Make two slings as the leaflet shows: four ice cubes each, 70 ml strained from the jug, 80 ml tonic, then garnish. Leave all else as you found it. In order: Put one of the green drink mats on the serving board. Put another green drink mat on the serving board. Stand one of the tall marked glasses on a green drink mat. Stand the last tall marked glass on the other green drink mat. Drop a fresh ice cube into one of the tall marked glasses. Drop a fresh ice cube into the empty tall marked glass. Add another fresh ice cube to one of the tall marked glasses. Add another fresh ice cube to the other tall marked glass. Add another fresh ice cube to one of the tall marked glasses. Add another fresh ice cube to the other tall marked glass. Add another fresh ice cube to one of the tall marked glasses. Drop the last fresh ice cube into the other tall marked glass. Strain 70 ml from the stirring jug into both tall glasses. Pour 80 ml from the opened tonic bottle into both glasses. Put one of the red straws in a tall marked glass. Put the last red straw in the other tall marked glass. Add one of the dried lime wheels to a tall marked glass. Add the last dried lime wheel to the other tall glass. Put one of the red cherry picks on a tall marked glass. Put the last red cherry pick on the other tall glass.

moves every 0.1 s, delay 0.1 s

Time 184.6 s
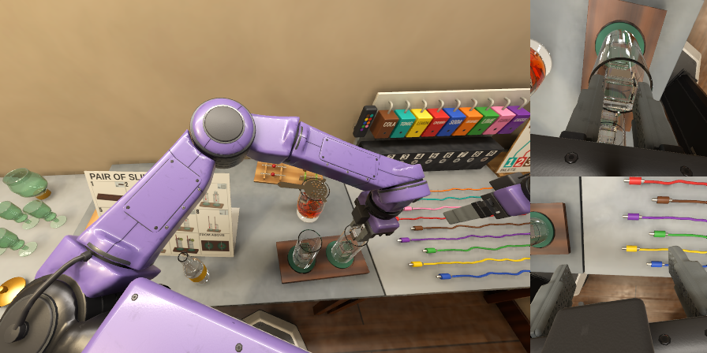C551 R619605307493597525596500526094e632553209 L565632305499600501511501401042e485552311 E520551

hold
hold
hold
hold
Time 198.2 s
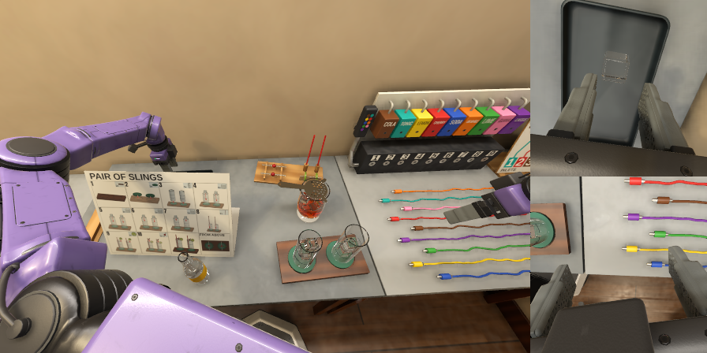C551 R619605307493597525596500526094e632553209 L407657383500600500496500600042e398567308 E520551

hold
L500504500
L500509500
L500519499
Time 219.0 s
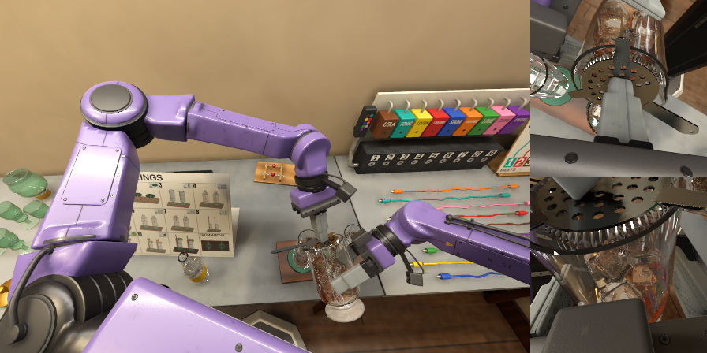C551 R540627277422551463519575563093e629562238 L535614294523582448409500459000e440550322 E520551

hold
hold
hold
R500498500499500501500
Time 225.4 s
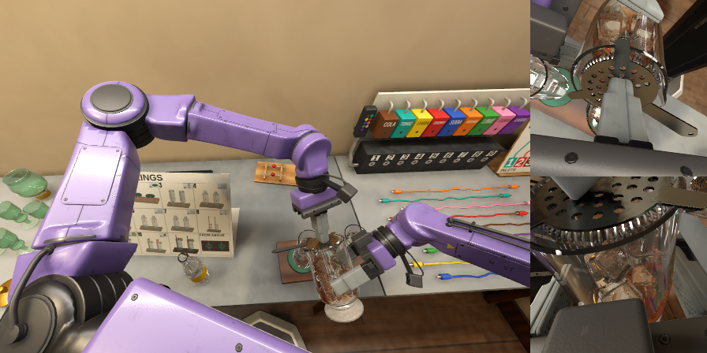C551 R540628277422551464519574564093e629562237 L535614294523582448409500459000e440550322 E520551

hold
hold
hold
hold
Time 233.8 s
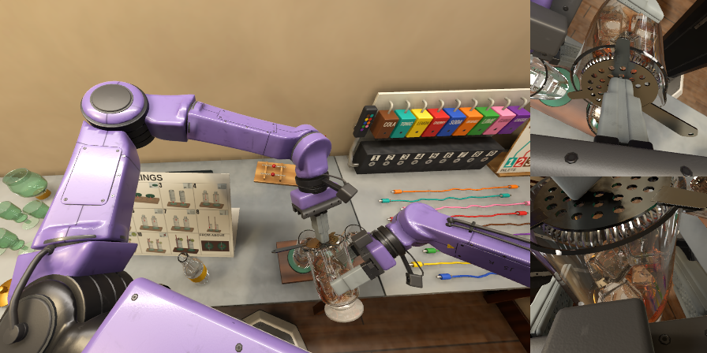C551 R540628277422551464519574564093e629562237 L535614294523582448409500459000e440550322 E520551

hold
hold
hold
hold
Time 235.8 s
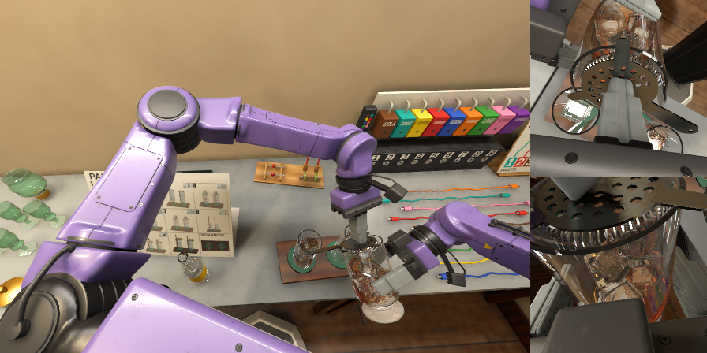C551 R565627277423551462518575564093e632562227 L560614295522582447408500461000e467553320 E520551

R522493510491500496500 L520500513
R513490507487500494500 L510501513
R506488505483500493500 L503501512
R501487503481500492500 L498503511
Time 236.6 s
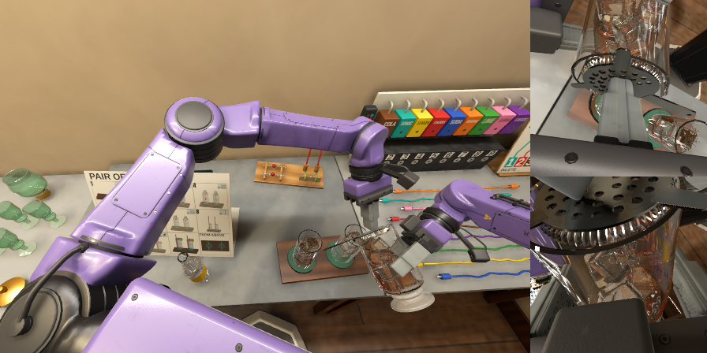C551 R573622281430547446530588538093e627556238 L566615302523582447408500461000e471555319 E520551

R497488504486500495500 L496502506
R498492502491500497500
R499495501
hold
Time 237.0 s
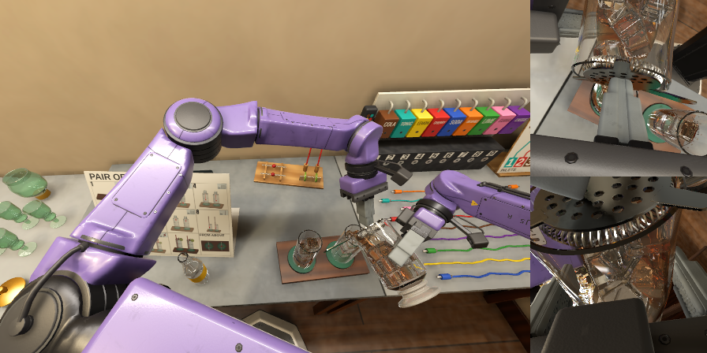C551 R572618282434542438537590522093e624554245 L565616305523582447408500461000e471556319 E520551

hold
hold
hold
hold
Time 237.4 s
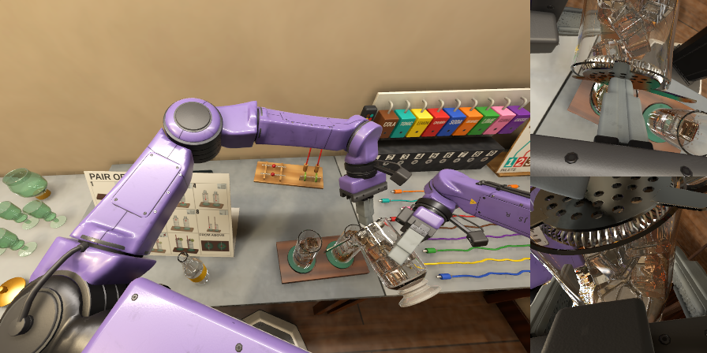C551 R572618283434542438537590521093e623554245 L565616305523582447408500461000e470556319 E520551

hold
hold
R499499500500500501500 L500499498
R500502499505500502500 L501499497
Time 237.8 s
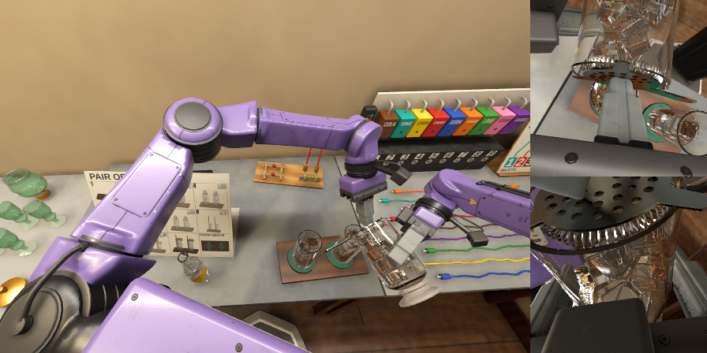C551 R572618282434542438537590521093e623554245 L565616305523582447408500461000e471556319 E520551

R500505497510500504500 L502498494
R501509496515501507500 L503497491
R502511495518501509500 L503496489
R502511496520501510500 L504496488
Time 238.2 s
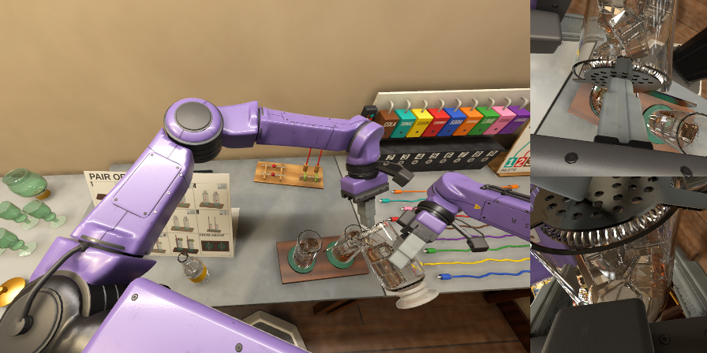C551 R572620282432545442534589530093e626555241 L565615304523582447408500461000e471556319 E520551

R501511497521500510500 L504496488
R500510498521500509500 L504497489
R500509499519500508500 L503497490
R500506500515500507500 L502498492
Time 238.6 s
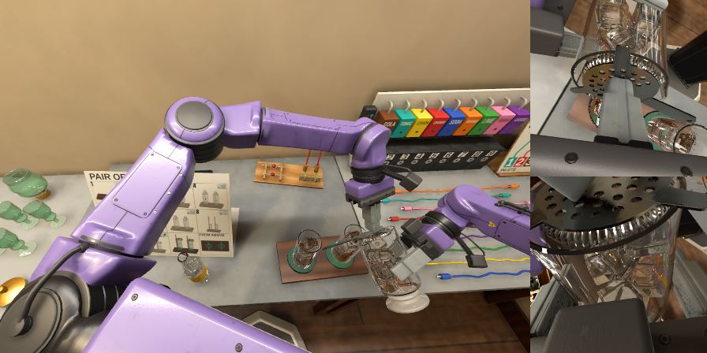C551 R573626281426551456523580555093e631561230 L567614300523582447408500461000e472555318 E520551

R500504500510500505500 L502499494
R500501500505500503500
hold
hold
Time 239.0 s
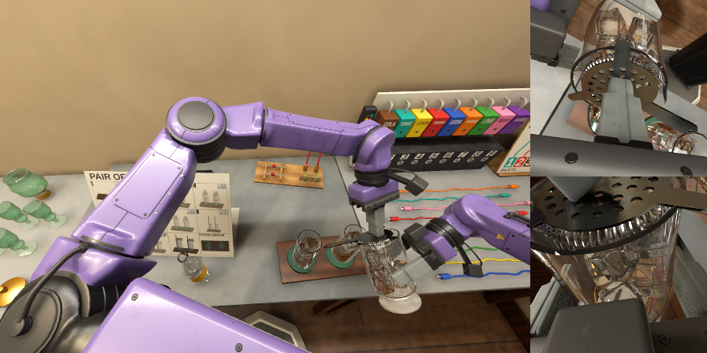C551 R573627281423552462519574564093e632562228 L568614298523582447408500461000e473555318 E520551

hold
hold
R499498499
L498499499
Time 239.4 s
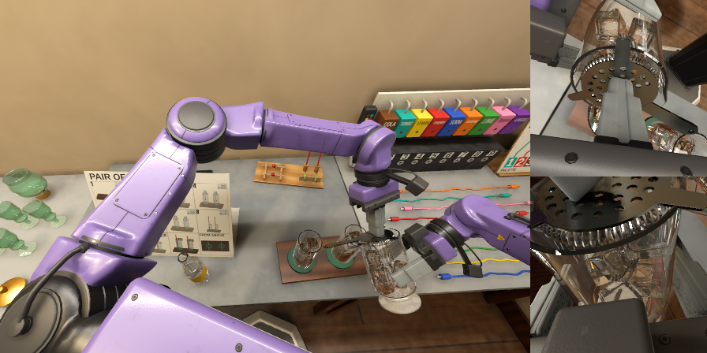C551 R573627281423552463518574564093e632562228 L568614298523582447408500461000e473555318 E520551

R498498499
R499498499
hold
hold
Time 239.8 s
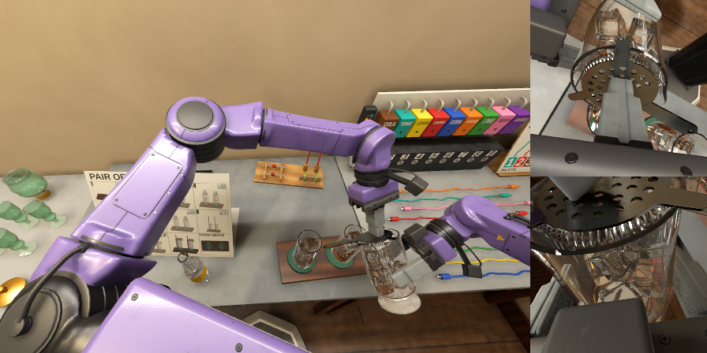C551 R573628281423552463518574564093e632562227 L567614298523582447408500461000e472555318 E520551

hold
hold
hold
hold
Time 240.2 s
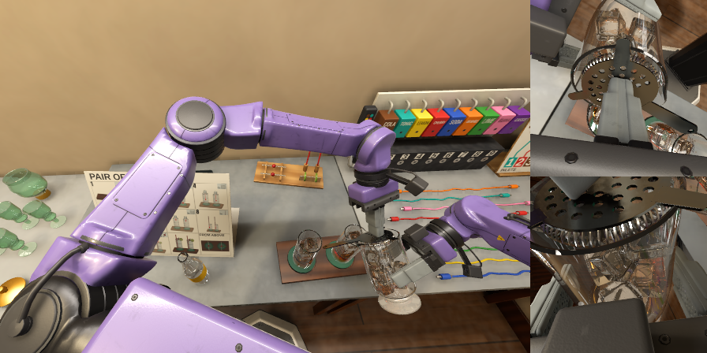C551 R573628281423552463518574564093e632562227 L567614298523582447408500461000e472555318 E520551

hold
hold
hold
hold
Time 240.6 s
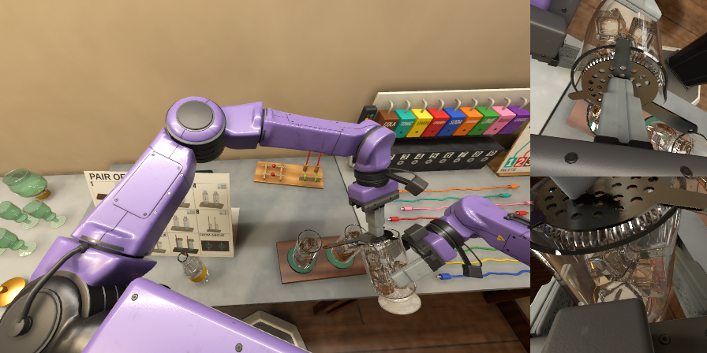C551 R573628281423552463519574564093e632562227 L567614298523582447408500461000e472555318 E520551

hold
hold
hold
hold
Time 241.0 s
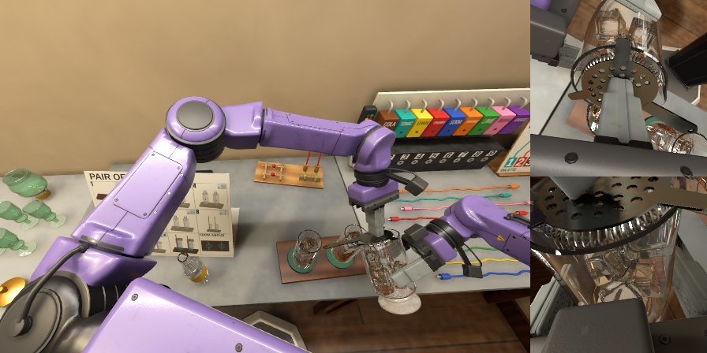C551 R573628281423552463519574564093e632562227 L567614298523582447408500461000e472555318 E520551

hold
hold
hold
hold
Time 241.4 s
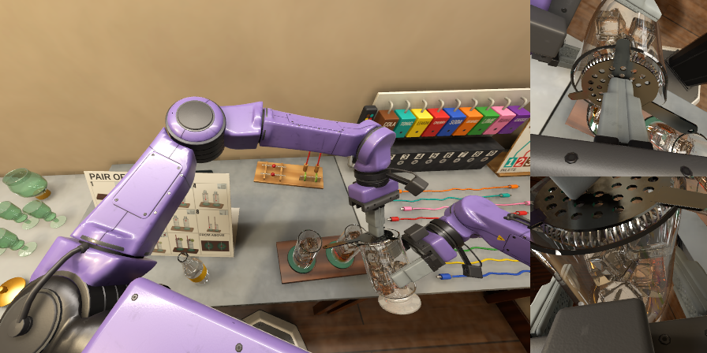C551 R573628281423552463519574564093e632562227 L567614298523582447408500461000e472555318 E520551

hold
hold
hold
hold
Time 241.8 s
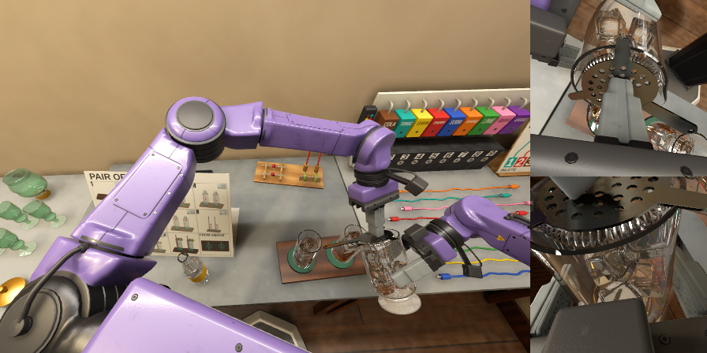C551 R573628281423552463519574564093e632562227 L567614298523582447408500461000e472555318 E520551

hold
hold
hold
hold
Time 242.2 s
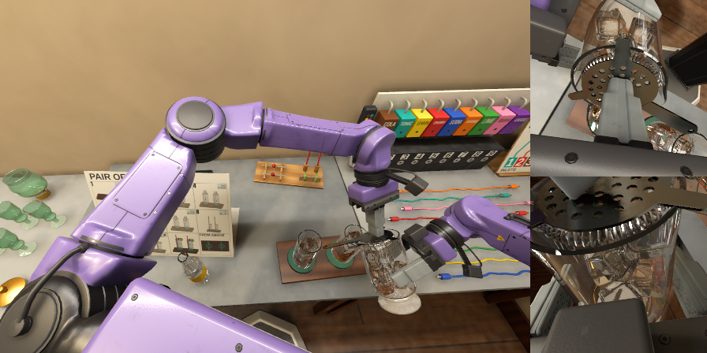C551 R573628281423552463519574564093e632562227 L567614298523582447408500461000e472555318 E520551

hold
hold
hold
hold
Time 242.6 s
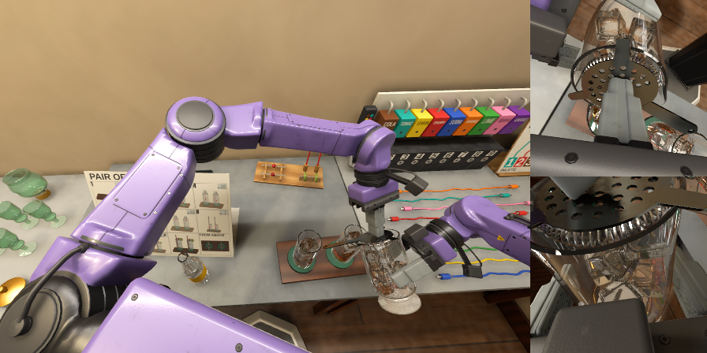C551 R573628281423552463519574564093e632562227 L567614298523582447408500461000e472555318 E520551

hold
hold
hold
hold
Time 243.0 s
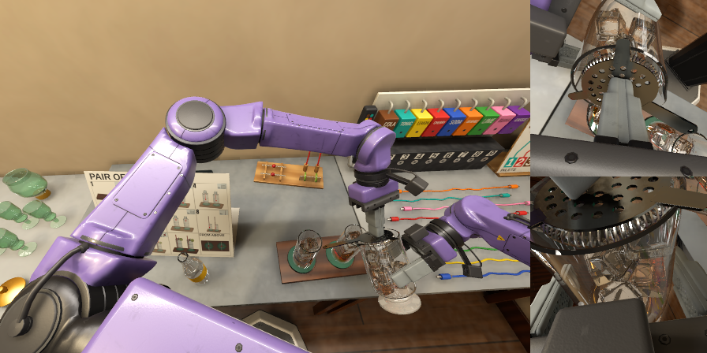C551 R573628281423552463519574564093e632562227 L567614298523582447408500461000e472555318 E520551

hold
hold
hold
R499499500502500501500 L498494503
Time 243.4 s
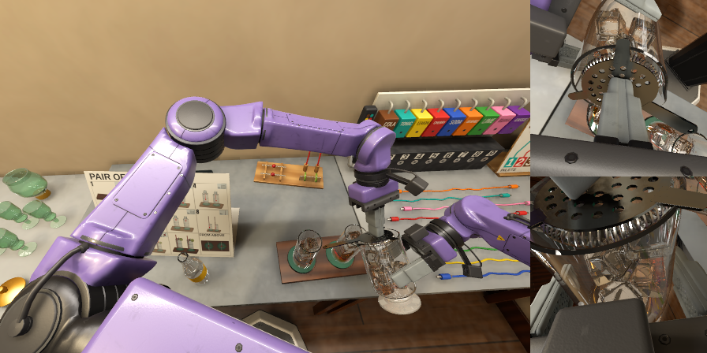C551 R573628281423552463519574564093e632562227 L567614298523582447408500461000e472555318 E520551

R499501501505500502500 L495489507
R499504501511500505500 L487481516502499501500
R499507501516500507500 L476478523504499502500
R499506500518501508500 L459481531508499503500e466475503
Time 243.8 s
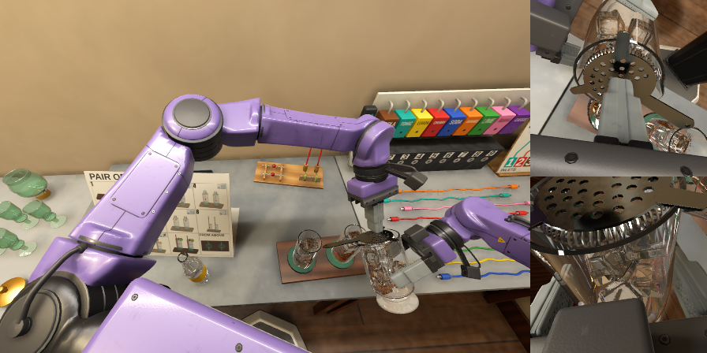C551 R573629281421552467516569570093e633564224 L565610301523582448408500460000e469552319 E520551

R498501499518501508500 L443489535511499505500e454471502
R494489499514500506500 L431495537514498507500e446471500
R489475499510500505500 L425498537515498508500e443473497
R485461500 L423499538516498508500
